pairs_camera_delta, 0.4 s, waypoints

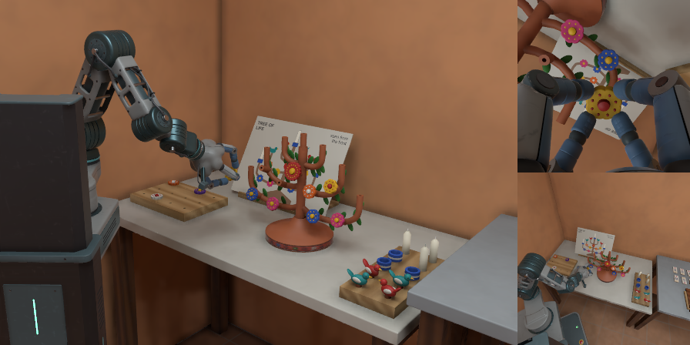R -87 0 1662, 51 36 78, -66 -41 63, 35, tips 0 -27 156, 28 0 157, 0 27 157, -26 0 157. Base. Camera 712, 2 -95 -30

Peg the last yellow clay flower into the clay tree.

position x=+103 y=+14 z=-29 rotation rx=+5.4 ry=+1.1 rz=-8.4 grip=-15 thumb thumb_x=+0 thumb_y=+10 thumb_z=-4 index index_x=-18 index_y=-1 index_z=-8 middle middle_x=+0 middle_y=-17 middle_z=-7 ring ring_x=+17 ring_y=-1 ring_z=-8 | base forward=+0 left=+0 turn_left=+0.0
